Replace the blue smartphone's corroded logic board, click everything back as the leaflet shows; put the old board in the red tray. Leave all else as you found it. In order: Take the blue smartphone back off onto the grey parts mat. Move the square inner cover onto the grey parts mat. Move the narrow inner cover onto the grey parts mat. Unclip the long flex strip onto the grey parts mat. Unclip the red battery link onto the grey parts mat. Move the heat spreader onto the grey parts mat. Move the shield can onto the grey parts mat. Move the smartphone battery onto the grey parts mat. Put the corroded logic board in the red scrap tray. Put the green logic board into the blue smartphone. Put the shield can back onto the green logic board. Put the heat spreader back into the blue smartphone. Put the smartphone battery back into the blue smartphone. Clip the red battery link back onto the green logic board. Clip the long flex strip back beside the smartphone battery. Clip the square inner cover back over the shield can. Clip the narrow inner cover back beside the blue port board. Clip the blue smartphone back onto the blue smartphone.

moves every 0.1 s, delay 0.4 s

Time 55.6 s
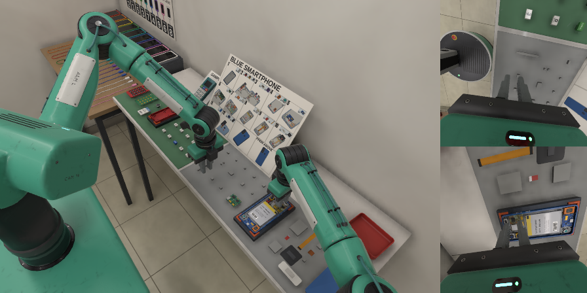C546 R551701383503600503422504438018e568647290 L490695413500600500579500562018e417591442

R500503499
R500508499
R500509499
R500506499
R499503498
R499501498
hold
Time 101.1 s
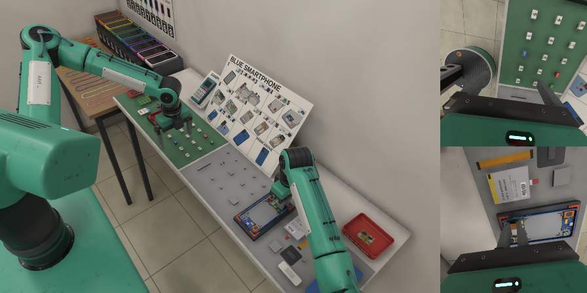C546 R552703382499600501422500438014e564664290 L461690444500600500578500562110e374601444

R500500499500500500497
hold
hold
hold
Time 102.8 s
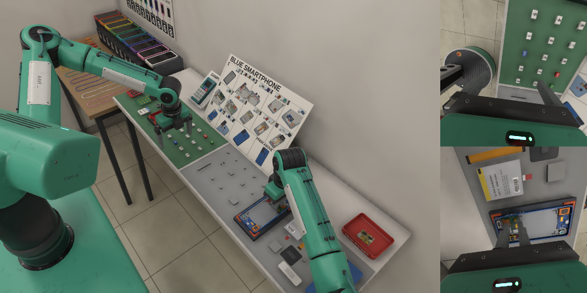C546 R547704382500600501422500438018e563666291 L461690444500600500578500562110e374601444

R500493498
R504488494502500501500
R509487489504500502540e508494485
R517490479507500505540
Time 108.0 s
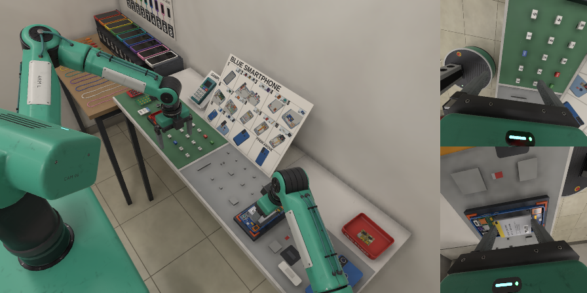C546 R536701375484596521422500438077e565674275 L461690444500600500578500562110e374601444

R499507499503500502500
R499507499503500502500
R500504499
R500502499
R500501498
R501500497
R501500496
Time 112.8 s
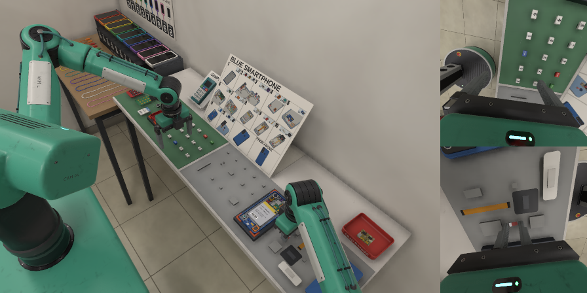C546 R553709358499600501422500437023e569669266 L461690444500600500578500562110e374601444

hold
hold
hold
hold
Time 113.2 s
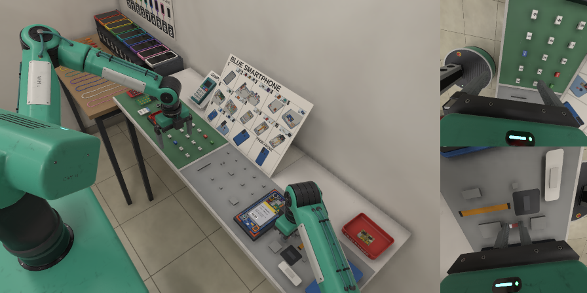C546 R553710358499600501422500437023e568670266 L461690444500600500578500562110e374601444

hold
R499496498
R499491499
R499485501
R498481503
R497479507
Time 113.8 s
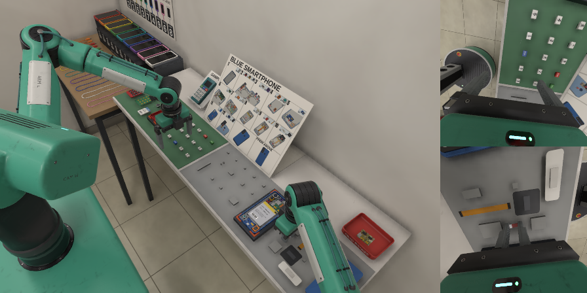C546 R553710358499600501422500437019e568670266 L461690444500600500578500562110e374601444

R496480511e502488515
R496487513e500491517
R496493513
R495498513
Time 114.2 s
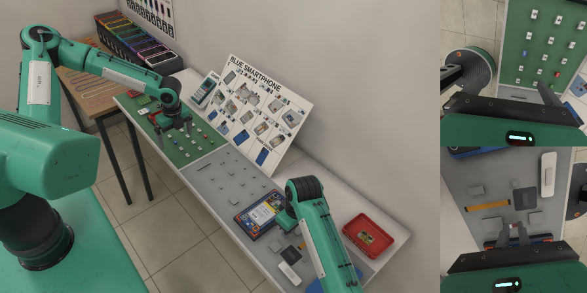C546 R552704359499600501422500437019e569668268 L461690444500600500578500562110e374601444

R495498513
R496499513
R496499512
R495500512
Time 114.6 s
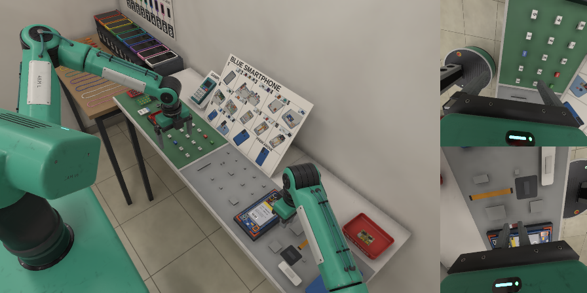C546 R551699365499600501422500437019e569665274 L461690444500600500578500562110e374601444

R495500513500501500500
R495503513
R496505512
R497505509501500500500
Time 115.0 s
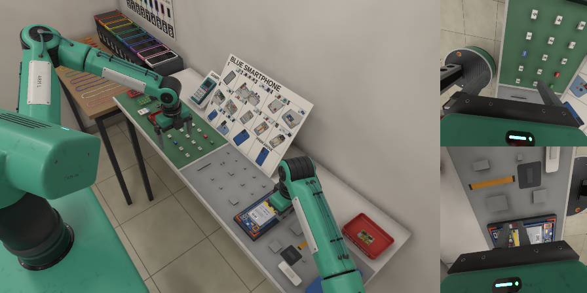C546 R549699370499600501422500437019e567665280 L461690444500600500578500562110e374601444

R498504505
hold
hold
R500499499
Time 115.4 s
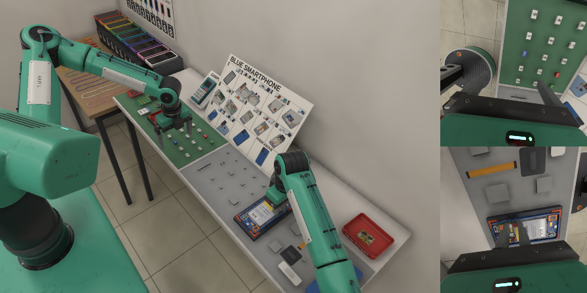C546 R547701376499600500422500438019e565665285 L461690444500600500578500562110e374601444

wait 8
R500501499
R500503499
R500504499
R500504499
hold
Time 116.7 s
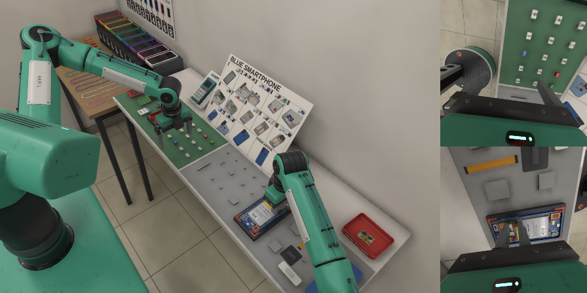C546 R546702377499600501422500438019e565666287 L461690444500600500578500562110e374601444

R500501498500500500504
hold
R500500498500500500497
R499499499
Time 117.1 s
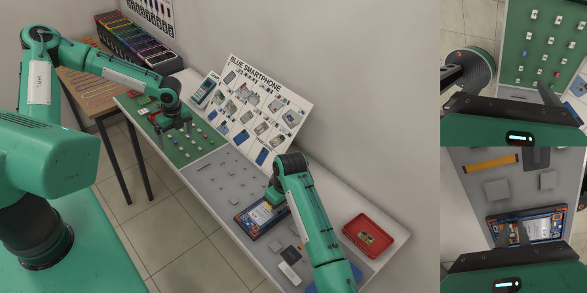C546 R547704377499600501422500438019e564666286 L461690444500600500578500562110e374601444

hold
hold
hold
hold
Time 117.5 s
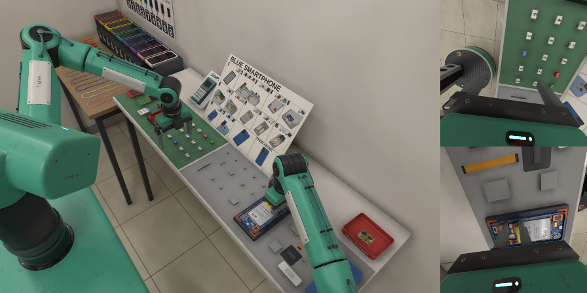C546 R547704377499600501422500438020e564667286 L461690444500600500578500562110e374601444

hold
R500496499500500500503
R499494498
R494495494
R490499490
R491501492
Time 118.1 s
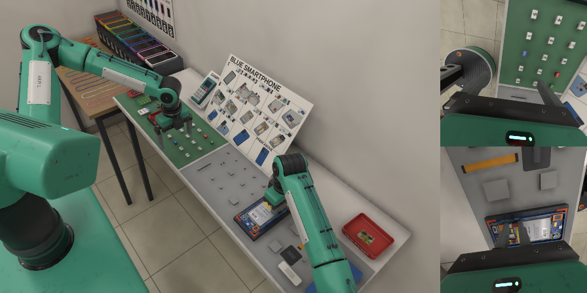C546 R547704377499600501422500438022e564667286 L461690444500600500578500562110e374601444

R496503496
R499504499
R500504499
hold
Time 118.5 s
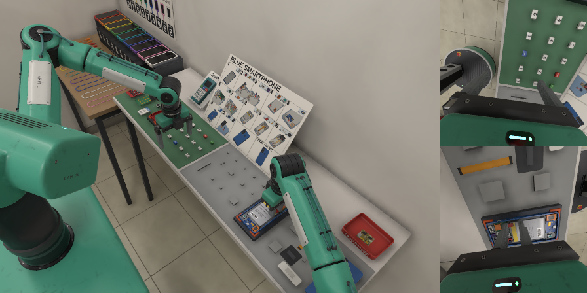C546 R544703375499600501422500438023e565667285 L461690444500600500578500562110e374601444

hold
R500497499e502495501
R500494499
R501492498500497500500
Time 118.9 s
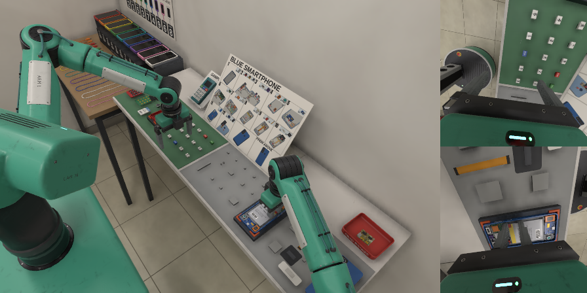C546 R544704375499600501422500438023e565668285 L461690444500600500578500562110e374601444

R503493496500494500494
R506493493500489500500
R509493492500485500500
R511494491500482500500
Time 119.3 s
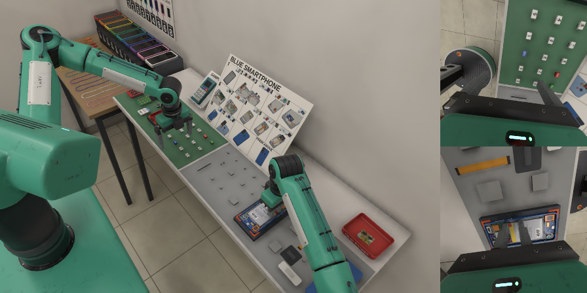C546 R544703375499600501422500437023e565666285 L461690444500600500578500562110e374601444

R511495491500481500500
R511496491500481500500
R510497491500481499500
R510498491500482500500
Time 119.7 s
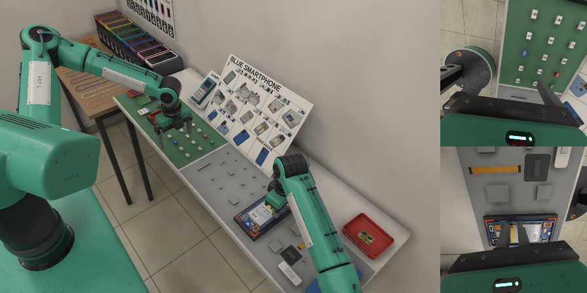C546 R547700373499600501434500425017e566664283 L461690444500600500578500562110e374601444

R510499491500482500500
R511499491500482500500
R511500491500481500500
R511499491500481500500e504492491
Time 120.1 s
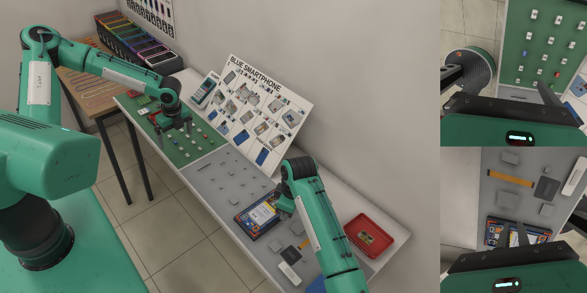C546 R551699370500600500457500409017e568662280 L461690444500600500578500562110e374601444

R510499491500482500500e503494493
R510498491500482500500e503494493
R511500491500482500500
R511499491500482500500
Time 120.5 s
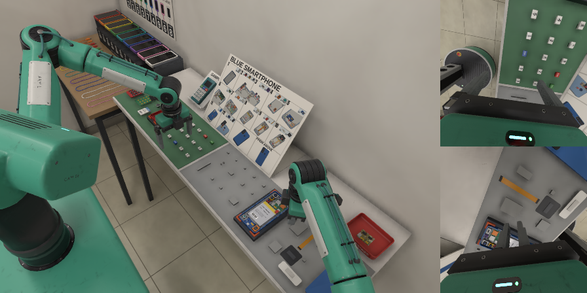C546 R556699366499600500483500401017e570661276 L461690444500600500578500562110e374601444

R510500491500482500500
R510500491500481500500
R511501491500481500500
R510503492500482500500
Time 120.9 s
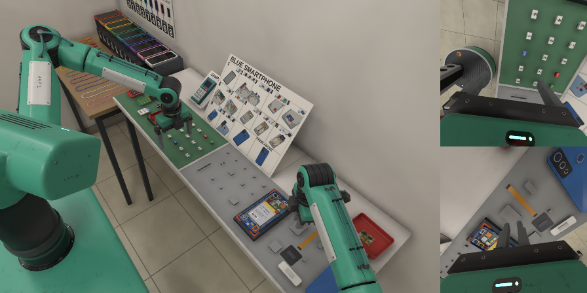C546 R560699363499600500509500400017e571658272 L461690444500600500578500562110e374601444

R510505491500482500500
R510509491500482500500
R510512491500482500500
R508512493500486500500
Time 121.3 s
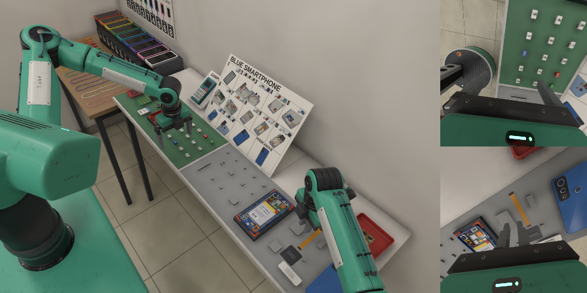C546 R565700360499600499536500407017e572657268 L461690444500600500578500562110e374601444

R505510495500492500500
R502505497500496500500
hold
R500499499
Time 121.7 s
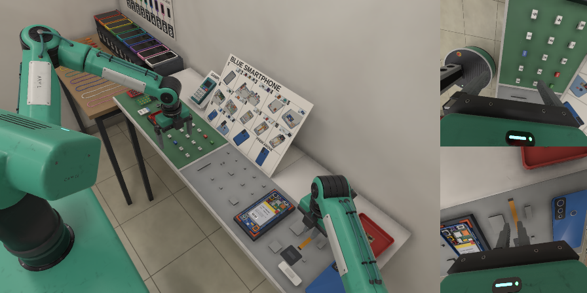C546 R569704357499600499559500419017e572658265 L461690444500600500578500562110e374601444

hold
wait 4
R500505499
R500509500501501500500
R500510499
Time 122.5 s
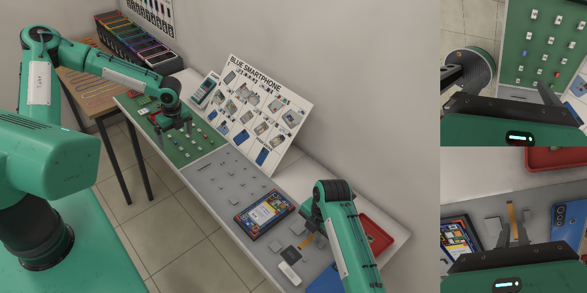C546 R570706356499600499563500422017e572658264 L461690444500600500578500562110e374601444

R500506499
hold
R499500499
R499500499500500500497
R500500499500500500509
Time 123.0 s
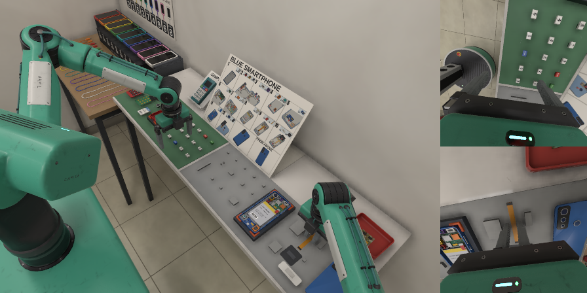C546 R570709357499600500562500422017e572660263 L461690444500600500578500562110e374601444

R499500499500500500497
R500500499
R500500499500500500497
hold
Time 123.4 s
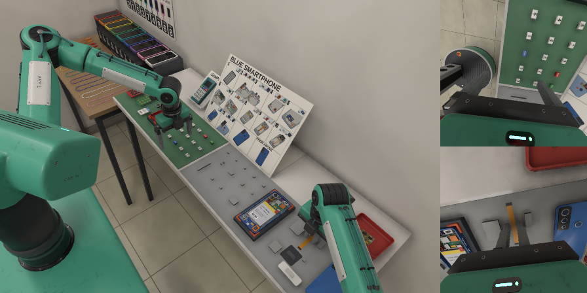C546 R570710357499600500562500422014e572660263 L461690444500600500578500562110e374601444

hold
hold
hold
hold
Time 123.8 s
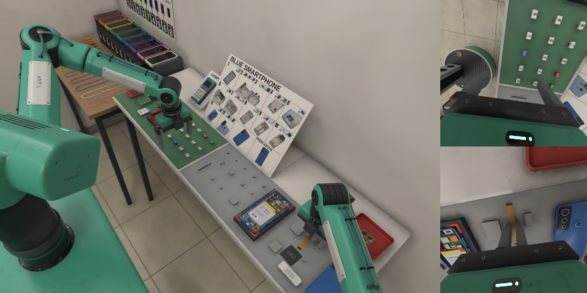C546 R570710357499600499562500422010e572660263 L461690444500600500578500562110e374601444

R500496499
R499491499
R496485501e502491504
R492481503
R485479506
R479480509
R475486511
R474493512
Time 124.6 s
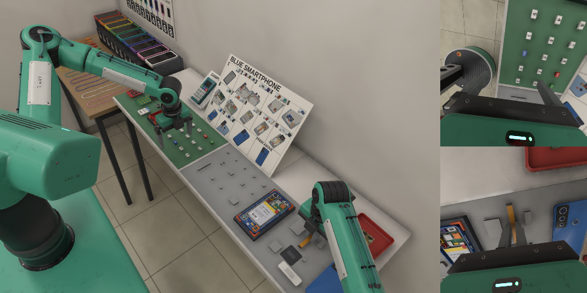C546 R570707357499600499562500422010e572659264 L461690444500600500578500562110e374601444

R475497511
R475499511
R475499511
R475500512
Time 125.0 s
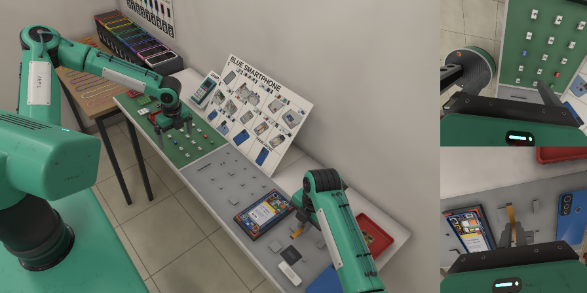C546 R562700361499600500562500422010e572656268 L461690444500600500578500562110e374601444

R475500511
R475501511
R475503511e494501519
R476505510
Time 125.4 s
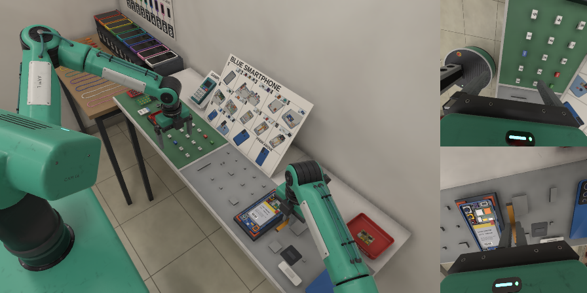C546 R551699366499600499562500422010e571657275 L461690444500600500578500562110e374601444

R482505508
R489504505
R495502501
hold
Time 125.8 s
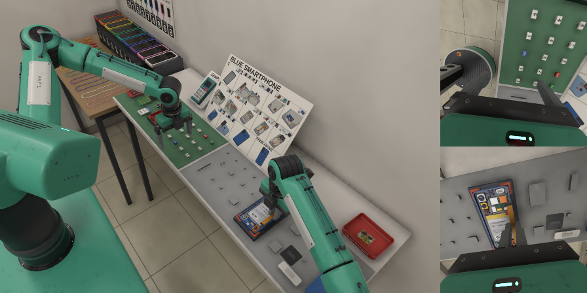C546 R541700371499600499562500422010e568658283 L461690444500600500578500562110e374601444

hold
hold
hold
hold
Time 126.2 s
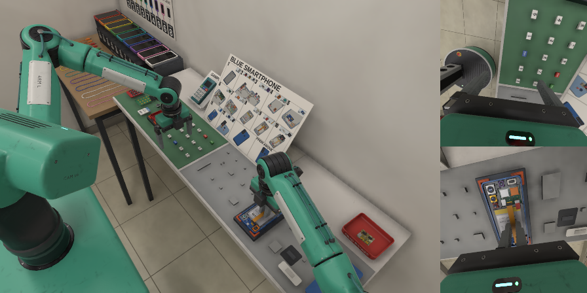C546 R536702374499600499562500422010e567659286 L461690444500600500578500562110e374601444

hold
R500502499
R501505499
R501505499
R500504499
hold
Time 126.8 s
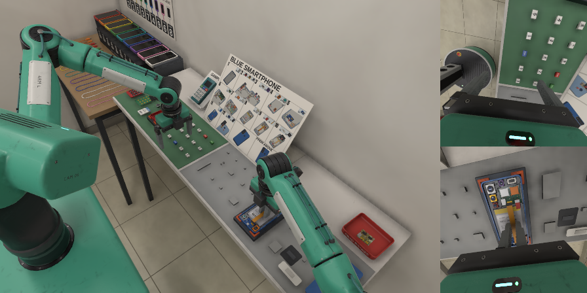C546 R536702374499600499562500422010e567660286 L461690444500600500578500562110e374601444

R500501499500500500505
R500500499
R500500498500500500497
hold
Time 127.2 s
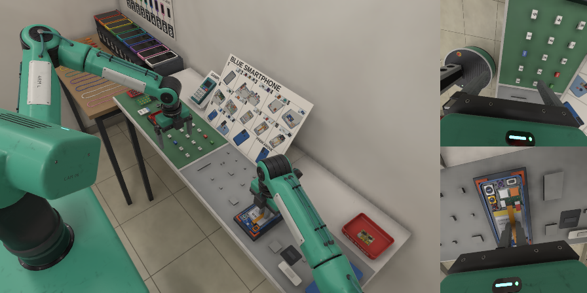C546 R536704374499600499562500422010e567661286 L461690444500600500578500562110e374601444

hold
hold
hold
hold
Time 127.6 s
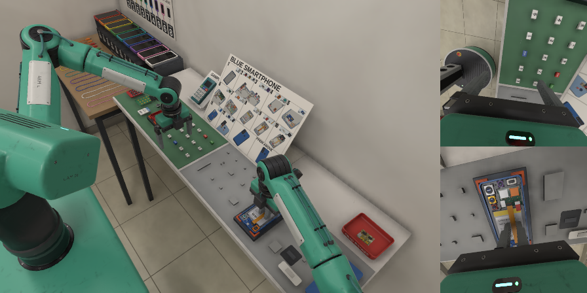C546 R536704374499600499562500422012e566661286 L461690444500600500578500562110e374601444

R499497499500500500504
R499495500
R496495504
R492497507
R493500506
R497502502
R500504499
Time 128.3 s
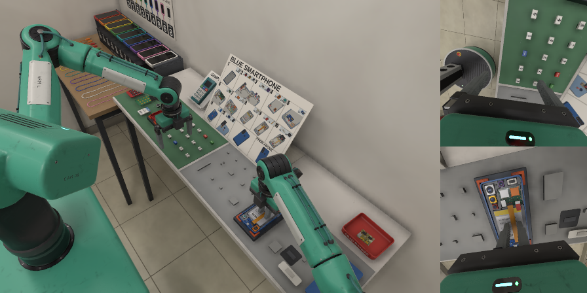C546 R536703374499600499562500422016e566660286 L461690444500600500578500562110e374601444

R500504498
hold
hold
hold
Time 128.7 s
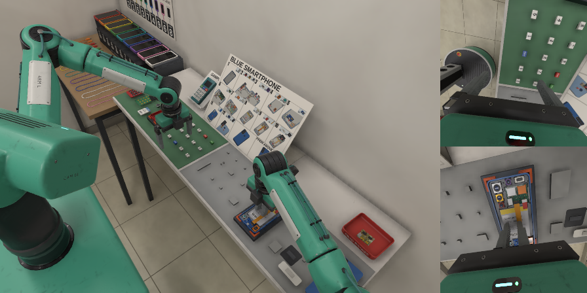C546 R534704376499600499562500422016e565661289 L461690444500600500578500562110e374601444

R500498499
R501494498
R502491495
R505490490500500501517
R510491482
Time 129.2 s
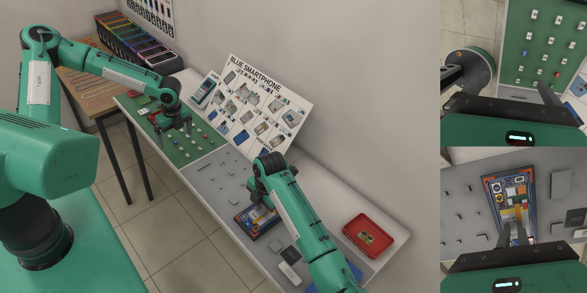C546 R534704376499600499562500422016e565661289 L461690444500600500578500562110e374601444

R514492475
R516495471
R516497470e509496470
R516498471
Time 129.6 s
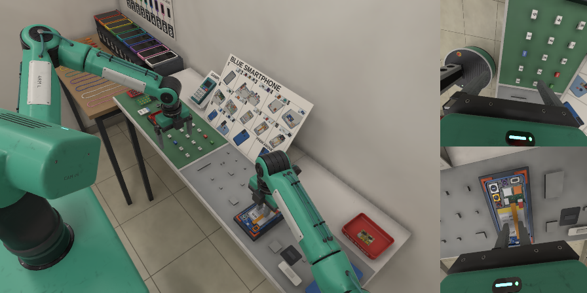C546 R535701374499600499562500422031e566660288 L461690444500600500578500562110e374601444

R516499471
R516500471
R517501471
R517506471
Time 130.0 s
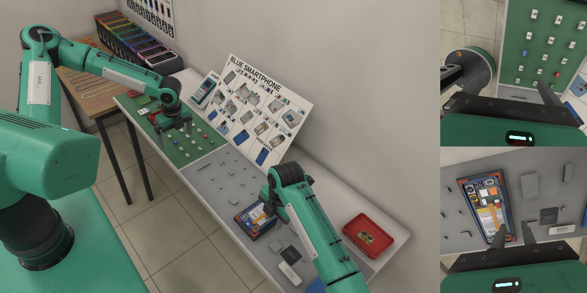C546 R542699363498600499562500422033e570659276 L461690444500600500578500562110e374601444

R515511472
R512514478500499499500
R508514486
R503509493500500500500
